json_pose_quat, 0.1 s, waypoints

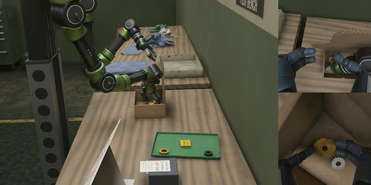R 432 187 11, 15 15 -98, 71 -71 0, 44, tips 0 -31 129, 12 31 131, -12 29 130. L 457 251 264, 58 1 -82, -1 -100 -2, 40, tips 0 29 129, 12 -28 130, -12 -28 131. Base. Camera 423 -1780 819, -3 94 -35, 100 2 -5
{"right": {"position": [0.432, 0.187, 0.011], "rotation": [0.039, -0.919, -0.380, -0.097], "gripper": 0.044, "thumb": [0.000, -0.031, 0.129], "index": [0.012, 0.031, 0.131], "middle": [-0.012, 0.029, 0.130]}, "left": {"position": [0.457, 0.251, 0.264], "rotation": [0.009, -0.953, 0.010, -0.304], "gripper": 0.040, "thumb": [0.000, 0.029, 0.129], "index": [0.012, -0.028, 0.130], "middle": [-0.012, -0.028, 0.131]}, "base": [0.000, 0.000, 0.000]}

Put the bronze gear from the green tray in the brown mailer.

{"right": {"position": [0.432, 0.187, 0.009], "rotation": [0.038, -0.920, -0.378, -0.100], "gripper": 0.029, "thumb": [0.000, -0.017, 0.124], "index": [0.012, 0.017, 0.126], "middle": [-0.012, 0.016, 0.124]}, "left": {"gripper": 0.042, "thumb": [0.000, 0.030, 0.130], "index": [0.012, -0.029, 0.130]}}
